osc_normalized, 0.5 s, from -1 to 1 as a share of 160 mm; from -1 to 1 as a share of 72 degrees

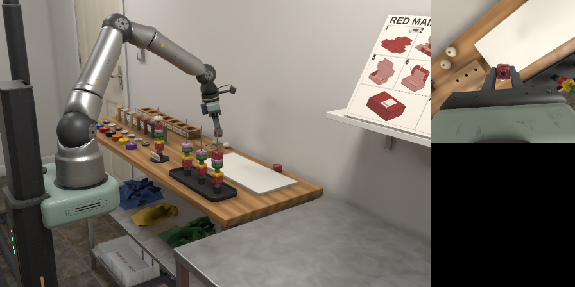R 607 53 1020, 19 -10 -98, -50 -86 0, 30. Base. Camera -403 -1340 1532, 55 77 -31, 81 -58 0

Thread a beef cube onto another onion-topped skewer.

[-0.570, -0.151, 0.529, 0.000, 0.001, 0.242, 0.50, 0.000, 0.000, 0.000]
